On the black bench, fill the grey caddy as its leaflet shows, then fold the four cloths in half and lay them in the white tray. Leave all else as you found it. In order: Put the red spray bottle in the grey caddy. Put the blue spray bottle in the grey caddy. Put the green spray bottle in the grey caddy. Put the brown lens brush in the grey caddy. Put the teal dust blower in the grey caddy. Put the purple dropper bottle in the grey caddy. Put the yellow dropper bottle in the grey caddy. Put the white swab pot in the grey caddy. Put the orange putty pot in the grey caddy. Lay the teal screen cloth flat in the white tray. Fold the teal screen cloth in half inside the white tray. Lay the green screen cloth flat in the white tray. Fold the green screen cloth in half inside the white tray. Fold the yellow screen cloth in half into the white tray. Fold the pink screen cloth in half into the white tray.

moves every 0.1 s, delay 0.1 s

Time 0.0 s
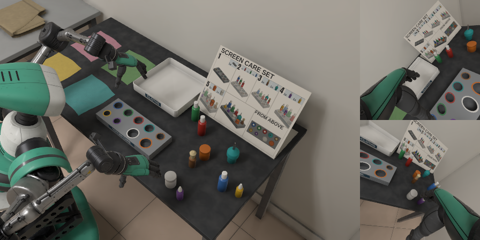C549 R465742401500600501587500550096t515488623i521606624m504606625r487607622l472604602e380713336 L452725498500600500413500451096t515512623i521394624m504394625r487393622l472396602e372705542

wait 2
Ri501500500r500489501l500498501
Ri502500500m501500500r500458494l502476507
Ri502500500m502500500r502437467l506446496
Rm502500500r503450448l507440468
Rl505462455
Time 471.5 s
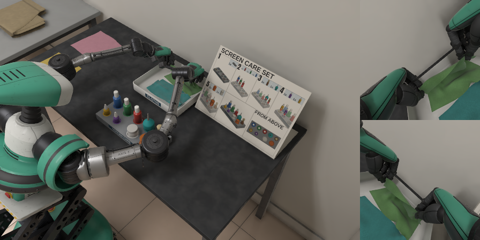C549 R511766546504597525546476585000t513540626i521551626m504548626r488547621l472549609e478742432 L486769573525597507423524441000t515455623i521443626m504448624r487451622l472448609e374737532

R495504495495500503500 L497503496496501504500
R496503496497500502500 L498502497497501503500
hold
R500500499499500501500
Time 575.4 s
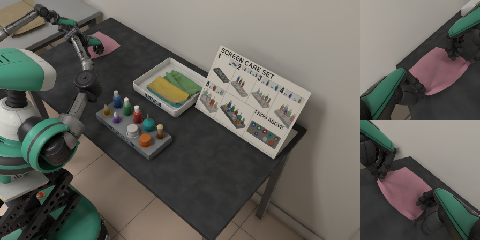C549 R384776607491599510554497584032t513523624i523571627m504569626r488569622l473569610e408733501 L359773635510599493417504444000t514459625i523449626m503450625r487453622l473451609e274742568

R500507500
R500506500t501500501i499500500
R499504499500499500500
R500503499t501501500i499499499
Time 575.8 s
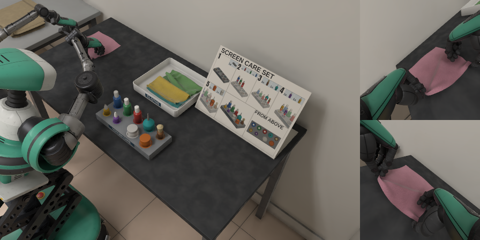C549 R384779607491599510554496584042t514518624i522576626m504574626r487575622l472577609e408735501 L359773635510599493417504444000t514459625i523449626m503450625r487453622l473451609e274742568

Rt501501500
R500501500i500498500m500499500r500499500l500498500
Rt501506500i500497500m500498500r500494500l500493500
R500500501t500507499i500496499m500498499
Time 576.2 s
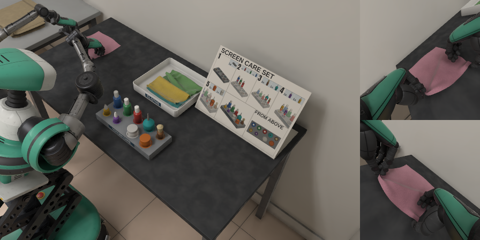C549 R384779607491599510553496584041t515518624i521574625m504574626r487574622l472576609e409735501 L359773635510599493417504444000t514459625i523449626m503450625r487453622l473451609e274742568

R501501502t500507499i500496499m500498499r500495500l500495500
R501500502t500504499m500498499r500497500l500497500
R501499501t500503500i500498500m500498500
R501500501t500502500
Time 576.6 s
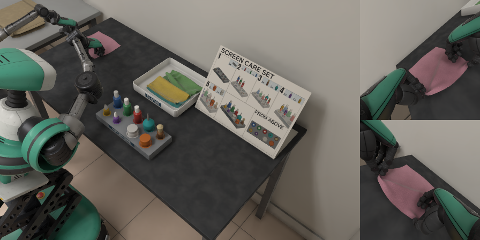C549 R384779607491599509553497585030t515525623i521570624m504571625r487568622l472569609e408736502 L359773635510599493417504444000t514459625i523449626m503450625r487453622l473451609e274742568

R501500501t500503500i500498500m500498500r500498500l500499500
R501499501i500498500l500498500
R501499501t500503499i500498500m500498500r500498500
R501499501t500503499i500498500m500498500r500498500l500498500
